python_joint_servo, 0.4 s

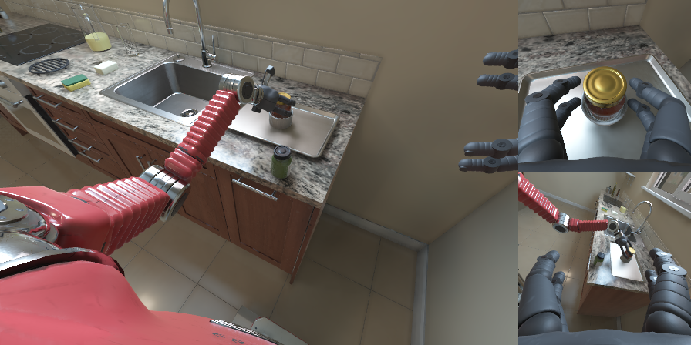R joints 49 42 -19 116 -72 73 -138, 457 -101 352, 12 93 -34, 93 1 36, 126, tips 18 -74 147, 18 74 147, -18 74 147, -18 -74 147. L joints 38 22 -9 80 35 -58 79, 748 308 89, 80 -21 -56, -26 -97 -1, 70, tips 19 43 146, 18 -42 146, -18 -46 147, -18 46 147. Torso joints 508. Camera 90 37 520, 58 32 -75, 48 -88 0
right.servo_j([0.860, 0.739, -0.334, 2.021, -1.253, 1.272, -2.408])
right.gripper.move(0.126)
right.move_thumb(0.018, -0.074, 0.147)
right.move_index(0.018, 0.074, 0.147)
right.move_middle(-0.018, 0.074, 0.147)
right.move_ring(-0.018, -0.074, 0.147)
left.servo_j([0.659, 0.378, -0.150, 1.391, 0.604, -1.011, 1.372])
left.gripper.move(0.070)
left.move_thumb(0.019, 0.043, 0.146)
left.move_index(0.018, -0.042, 0.146)
left.move_middle(-0.018, -0.046, 0.147)
left.move_ring(-0.018, 0.046, 0.147)
torso.move(0.508)

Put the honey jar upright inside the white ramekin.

right.servo_j([0.860, 0.739, -0.334, 2.022, -1.253, 1.272, -2.407])
left.servo_j([0.617, 0.407, -0.126, 1.499, 0.610, -1.072, 1.406])
left.gripper.move(0.080)
left.move_thumb(0.019, 0.048, 0.146)
left.move_index(0.018, -0.048, 0.146)
left.move_middle(-0.018, -0.049, 0.147)
left.move_ring(-0.018, 0.048, 0.147)
